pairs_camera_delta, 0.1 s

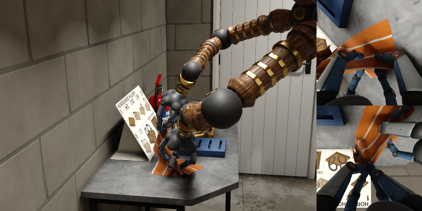R 17 94 1642, -43 84 32, -76 -16 -63, 4, tips 0 -14 179, 7 -2 183, -1 10 181, -14 0 180. L 70 236 1583, -18 72 66, 90 39 -18, 52, tips 0 36 179, 36 0 178, 0 -36 178, -36 0 178. Base. Camera 682, -3 -97 -26

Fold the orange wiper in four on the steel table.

R: position x=+0 y=+0 z=+0 grip=-4 thumb thumb_x=+0 thumb_y=+7 thumb_z=-4 index index_x=-14 index_y=+2 index_z=-7 middle middle_x=+2 middle_y=-13 middle_z=-7 ring ring_x=+11 ring_y=-1 ring_z=-6 | L: position x=+0 y=+11 z=+3 rotation rx=+0.1 ry=-0.1 rz=+0.1 grip=+3 thumb thumb_x=+0 thumb_y=+2 thumb_z=+1 index index_x=+2 index_y=+0 index_z=+1 middle middle_x=+0 middle_y=-2 middle_z=+1 ring ring_x=-2 ring_y=+0 ring_z=+1 | base forward=+0 left=+0 turn_left=+0.0
